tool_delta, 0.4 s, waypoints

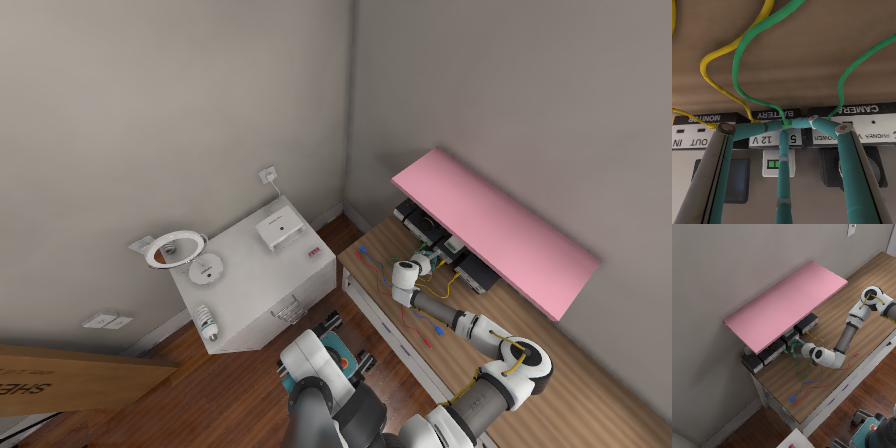R 438 955 343, 68 58 45, -21 -43 88, 12, tips 0 -9 198, 14 11 199, -10 6 200. Base. Camera 1759, 0 88 47, 100 0 0

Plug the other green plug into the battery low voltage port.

R498501501500499500518t500487500i505502501m494503500
